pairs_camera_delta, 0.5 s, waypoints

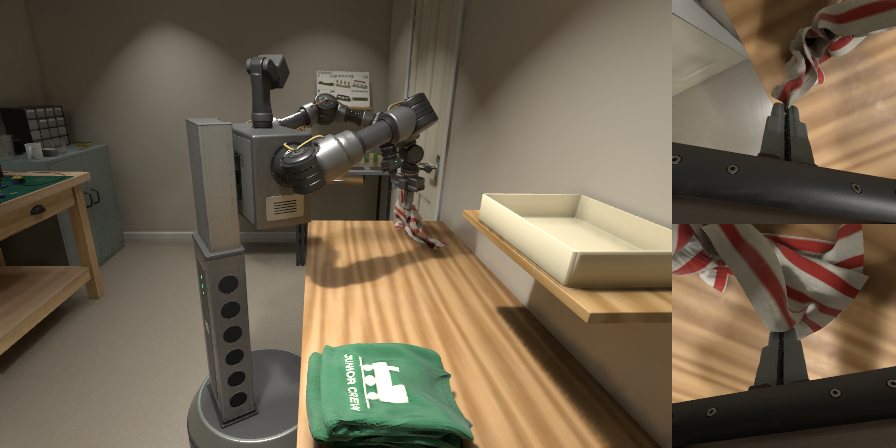R 283 -73 1443, 4 90 43, 61 32 -73, 3. L 265 -169 1634, 22 95 20, -57 29 -76, 3. Base. Camera 566, 2 -94 -34

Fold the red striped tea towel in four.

R: position x=-10 y=-59 z=-45 rotation rx=-2.6 ry=-16.2 rz=-8.4 grip=+1 | L: position x=-26 y=-61 z=-26 rotation rx=+5.1 ry=+6.7 rz=+3.7 grip=-3 | base forward=+0 left=+0 turn_left=+0.0
